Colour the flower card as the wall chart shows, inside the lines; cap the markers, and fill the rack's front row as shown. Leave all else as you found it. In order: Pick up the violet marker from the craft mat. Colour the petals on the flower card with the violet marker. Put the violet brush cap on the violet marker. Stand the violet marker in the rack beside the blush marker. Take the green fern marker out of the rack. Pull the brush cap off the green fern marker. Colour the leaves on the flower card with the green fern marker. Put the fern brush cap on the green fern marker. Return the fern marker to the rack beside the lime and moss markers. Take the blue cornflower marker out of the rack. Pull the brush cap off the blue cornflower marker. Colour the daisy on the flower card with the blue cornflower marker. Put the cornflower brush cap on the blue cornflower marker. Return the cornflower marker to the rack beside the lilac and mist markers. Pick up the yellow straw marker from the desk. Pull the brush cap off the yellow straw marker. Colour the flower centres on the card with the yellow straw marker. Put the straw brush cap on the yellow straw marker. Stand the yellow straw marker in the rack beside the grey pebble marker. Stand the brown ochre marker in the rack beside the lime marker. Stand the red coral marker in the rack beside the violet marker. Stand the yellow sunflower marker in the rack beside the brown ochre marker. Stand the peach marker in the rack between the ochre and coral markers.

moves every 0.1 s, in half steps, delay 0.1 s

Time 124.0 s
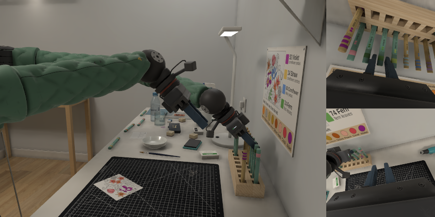C513 R528549410569571488483500401021e401518328 L580580450570571488517500599024e453518546

L497496503500500500500
hold
hold
L497496500
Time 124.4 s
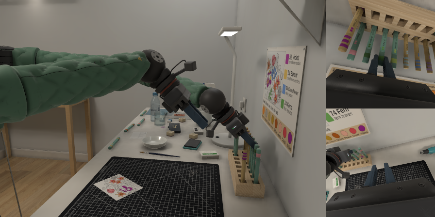C513 R529549410569571488483500401021e401518328 L580580450570571488517500599015e453518546

hold
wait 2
R487500504506498500507 L497492500
R473502510516494501500 L497484500
R454506516527490504500 L496474501e502498477
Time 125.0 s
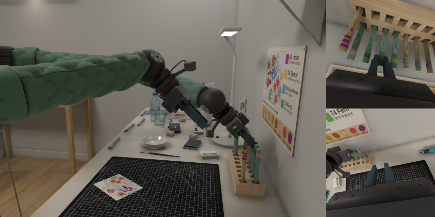C513 R528549410569571489484501401021e400519327 L580580450570571488517500599015e453518546

R438510521537486505500e463544464 L496466501e504492476
R421514527547482509500e448552453 L493458502
R410516530554480510500e440558450 L487458502
R404518533557478513500e434562450 L475462506
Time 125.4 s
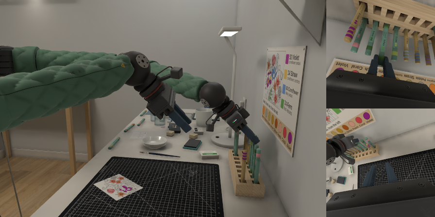C513 R515551415566574515493526404028e391526317 L579574450570571488517500599015e453514547

R403514534554478516500 L459470508
R403512534554478519500 L441482512
R402512533554476522500 L428488517497498503500e495500540
R402512533553474523500 L423494517490496504500e491504547
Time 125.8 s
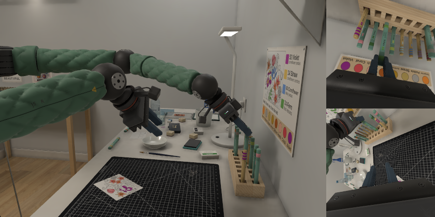C513 R492556422550565557501566425028e372541305 L569567452570571488517500599015e451510559

R400512531551474525500 L418498516480494509500e490512551
R407512533547476523500 L420504517469492515500
R416510533543476522500 L421506518458488521500
R434510534534480519500 L421510518451484525500
